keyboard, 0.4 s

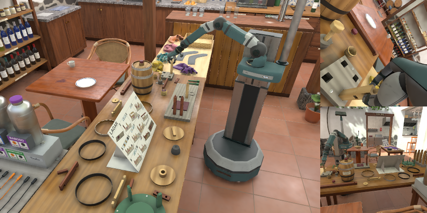R 112 909 2009, 7 96 26, -97 0 25, 8, tips 15 29 124, 16 60 125, 6 44 73. Base. Camera 1049, 0 57 82, 100 0 0

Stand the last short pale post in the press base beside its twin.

> d1 r19 s1 x8 thumb 1 9 -3 index 2 -8 -3 middle 0 0 -4
